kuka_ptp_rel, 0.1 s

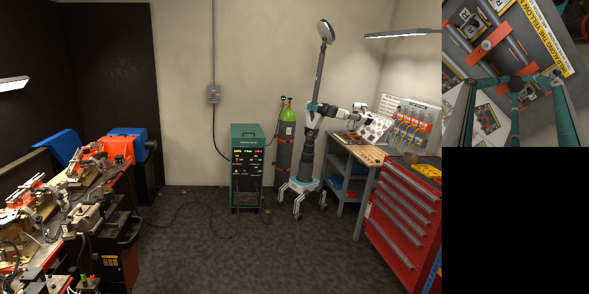R joints 76 28 -67 81 -107 103 144, 587 -77 940, 0 0 -100, 10 99 0, 32, tips 0 -20 198, 18 12 199, -22 11 199. Torso joints 363. Base. Camera -2081 -1893 1830, 43 83 -36, 89 -46 0

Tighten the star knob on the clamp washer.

PTP_REL {A1 -0.04, A2 -0.03, A3 0.08, A4 -0.04, A5 -0.05, A6 0.01, A7 1.15}
GRIP(16.7)
